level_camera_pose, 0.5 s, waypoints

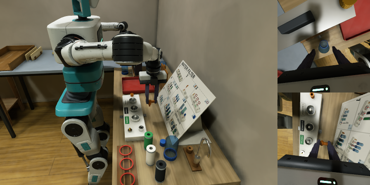R 69 522 772, 0 100 4, 99 0 12, 32. L -116 517 1374, 0 100 0, -15 0 -99, 76. Base. Camera 648, 0 52 85, 100 0 0
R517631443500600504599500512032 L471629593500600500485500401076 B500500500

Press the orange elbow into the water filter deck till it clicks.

R497637482499600504599500511021
